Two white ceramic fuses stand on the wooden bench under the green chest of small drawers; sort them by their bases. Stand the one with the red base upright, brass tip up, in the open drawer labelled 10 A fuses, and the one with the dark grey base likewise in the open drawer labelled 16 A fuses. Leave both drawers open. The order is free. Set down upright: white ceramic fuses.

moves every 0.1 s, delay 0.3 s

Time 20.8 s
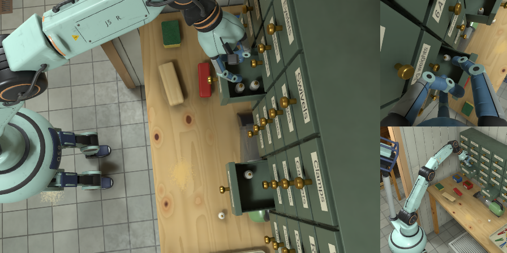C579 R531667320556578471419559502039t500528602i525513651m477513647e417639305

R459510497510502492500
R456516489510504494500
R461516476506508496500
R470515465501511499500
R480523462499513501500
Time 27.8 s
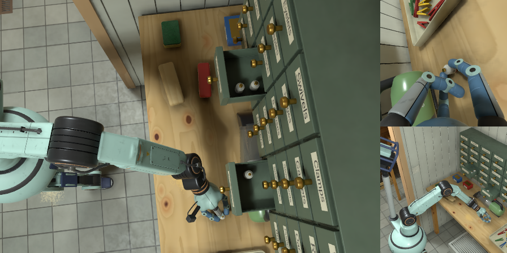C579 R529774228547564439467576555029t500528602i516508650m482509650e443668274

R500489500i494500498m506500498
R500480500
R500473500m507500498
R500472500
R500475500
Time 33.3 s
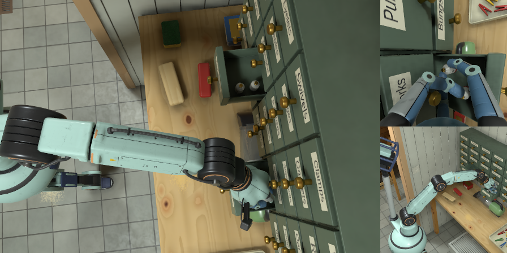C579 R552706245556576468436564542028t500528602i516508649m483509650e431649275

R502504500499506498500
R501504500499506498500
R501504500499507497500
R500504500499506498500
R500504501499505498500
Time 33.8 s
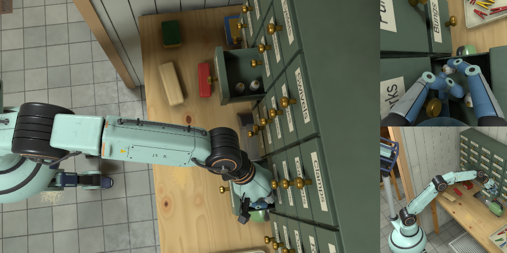C579 R553709244553574458444568548028t500528602i516508649m483509650e434652278

R501504500500505498500
R501504500500505498500
R501503500500505498500
R500503500500505498500
R500503499500504498500
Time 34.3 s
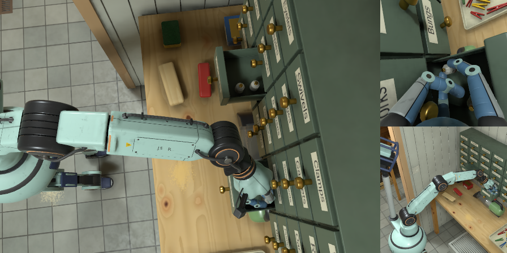C579 R554711244551571452452570552028t500528602i516508649m483509650e435654279

R500503499500504499500
hold
hold
hold
hold
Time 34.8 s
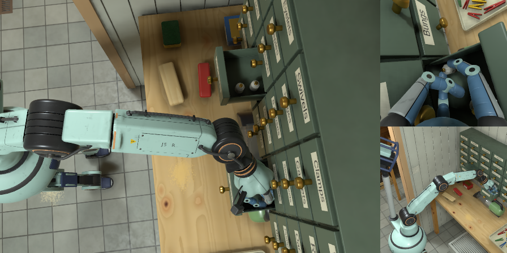C579 R554712243549570448458571556028t500528602i516508649m483509650e436656280

Ri504502500m496503500
Rm496502500
hold
Ri504502499m497501500
Ri504503500m499500500
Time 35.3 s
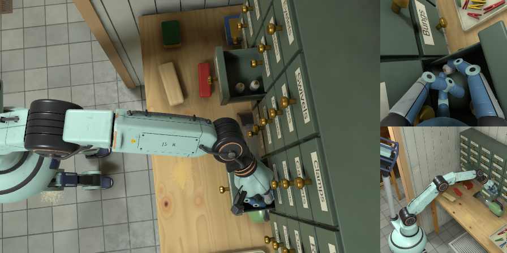C579 R554712243549570448457571556031t500528602i518509649m480510650e436656280

Ri505504500
Ri505504501m501500500
R499499500500500499500i503503502
Ri501501501
hold
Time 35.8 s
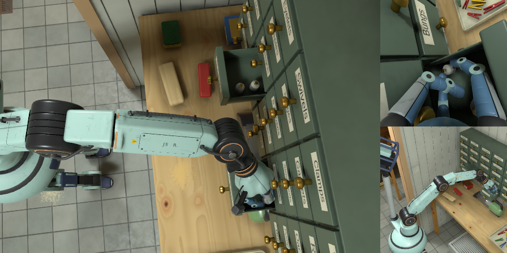C579 R554712243549570448457571556036t500528602i522512649m478511650e437656280

hold
R499498501500497500500
R498496501500495501500i501501501
R498495500500495501500
R498495499500495502500
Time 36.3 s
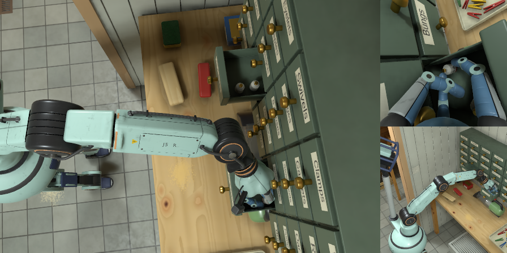C579 R554712244550570449456571555036t500529602i523513650m479511650e436656280

R498495499500494502500
R498495500500494502500i501501501
R499496500500494502500
R499496500500493502500
R499495500501493502500
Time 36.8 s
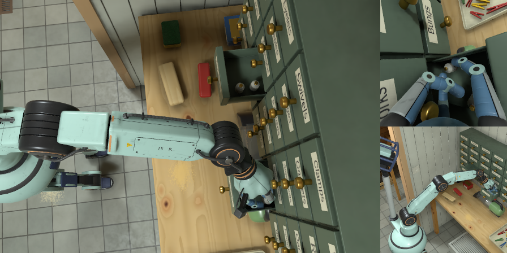C579 R554710244552572454448569551036t500528602i523513651m479511650e435653279

R499495500501493502500i501501500
R499495500502493502500
R497494500502492502500i501501501
R496494501503491501500m499501499
R495493502503491500500m498502499
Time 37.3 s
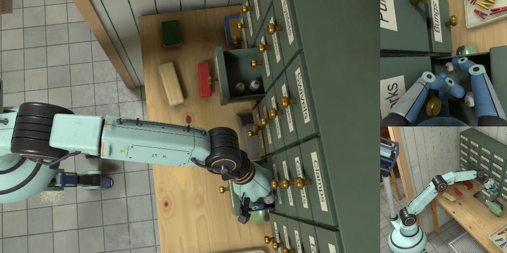C579 R553708244554575462440566545038t500528602i524515652m479511650e433651277

R494491504503491499500m497503499
R492490506504491499500
R491489511504494497500m499501499
R491490515503497495500
R491490519502498495500m500500499
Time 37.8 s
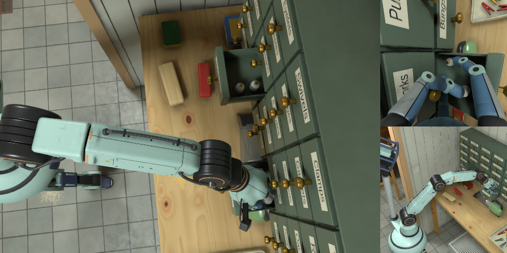C579 R550703246560577476433564537040t500528602i525516652m477513649e427645274

R491489521502499495500m500500499
R492486522502500495500
R493483523502500495500
R489481523501501496500
R484483520501504497500
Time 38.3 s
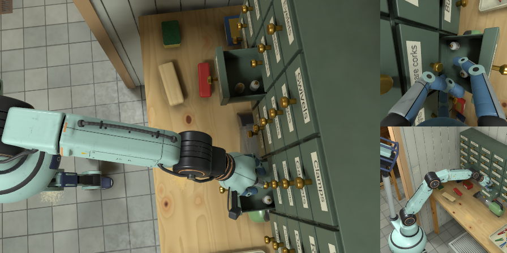C579 R546697257568571481438569538040t500528602i525516652m477513647e418636278

R475492509500509501500
R467502496499514506500
R466505487497516506500
R469503483496517505500
R472500482495517503500
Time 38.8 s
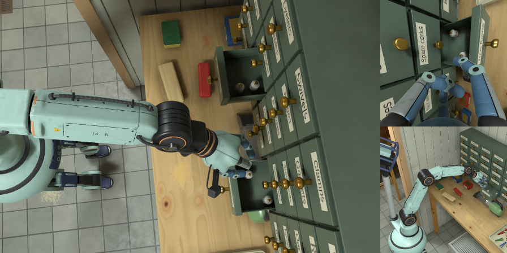C579 R534691263565571473444569546040t500528602i525516652m477513647e408629283

R475498484495515501500
R480497487496512500500
R486495491496509499500
R493497495
hold
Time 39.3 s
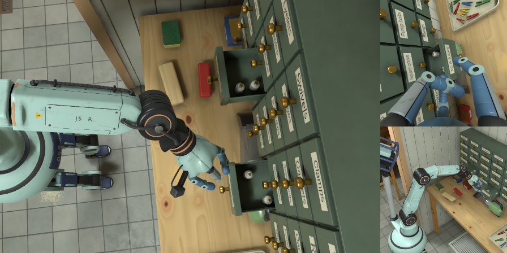C579 R519690254553569451456572554040t500528602i525516652m477513647e401625284

hold
hold
R489497499t500471534i497497494m501500499
R478494497t500440543i507503494m491506499
R473492496500501500500t500434534i519510495m480512500
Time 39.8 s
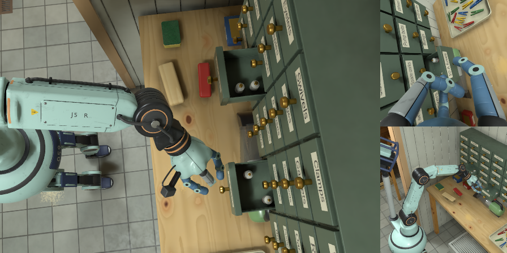C579 R517689253551568447458573554040t500528602i525516652m477513647e401625284

R473493496t500439513i529516498m471517500
R474495497t500451503i533519499m467519500
R473495497t500458500i527516500m473515500
R474496497i520511500m480511499
R479497498i512506499m489506499
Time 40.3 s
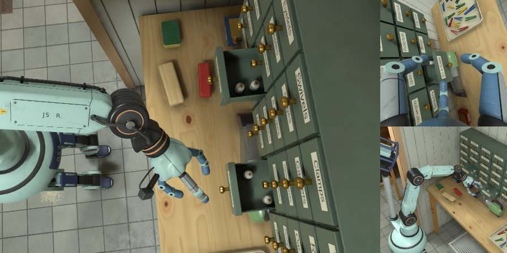C579 R504686251551568447459573554099t500444647i550529647m449529648e388620284

R488499499t500496499
Rt500499500
hold
Rt500501501
hold
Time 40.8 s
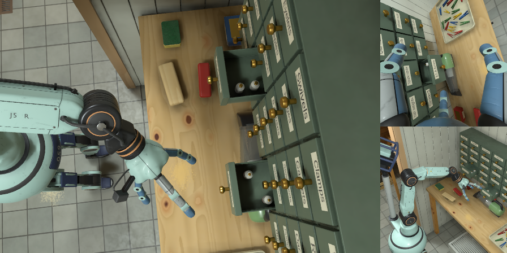C579 R495685250551568447459573554142t500417646i571540647m429541647e379617284

hold
R500500500
hold
hold
hold
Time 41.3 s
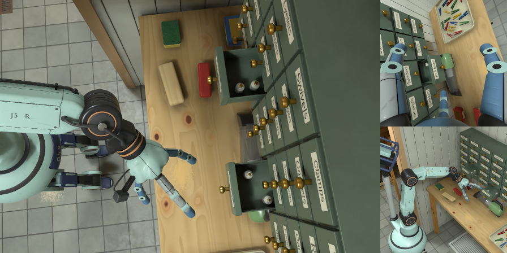C579 R495685250550568447459573555142t500418647i571540646m429541647e379617284

hold
hold
hold
hold
hold
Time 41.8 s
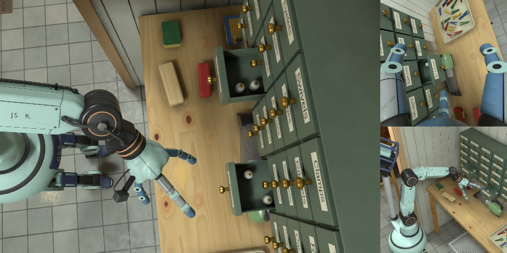C579 R495685250550568447459573555142t500418647i571540646m429541647e379617284

hold
hold
hold
hold
hold
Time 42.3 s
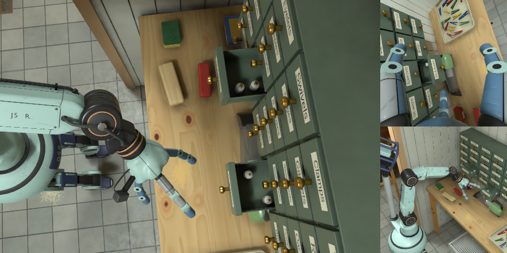C579 R495685250550568447459573555142t500418647i571540646m429541647e379617284

done
